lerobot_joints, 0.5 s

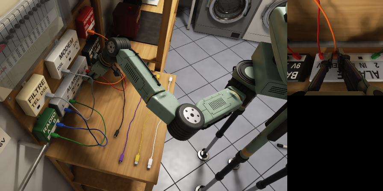R joints -55 102 79 96 -79 -74 -44, 878 55 159, 57 1 -82, 0 100 1, 14. Torso joints 598. Base. Camera 540 638 873, 9 -60 -79, -97 -22 6
{"j1.pos": -55.3, "j2.pos": 101.8, "j3.pos": 79.5, "j4.pos": 96.1, "j5.pos": -78.6, "j6.pos": -73.7, "j7.pos": -44.4, "grip.pos": 12, "t1.pos": 598.0, "forward.pos": 0.0, "left.pos": 0.0, "turn_left.pos": 0.0}

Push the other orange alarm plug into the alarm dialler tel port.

{"j1.pos": -53.7, "j2.pos": 101.5, "j3.pos": 80.3, "j4.pos": 93.5, "j5.pos": -78.1, "j6.pos": -73.0, "j7.pos": -43.4, "grip.pos": 0, "t1.pos": 598.9, "forward.pos": -0.2, "left.pos": 0.0, "turn_left.pos": 0.0}
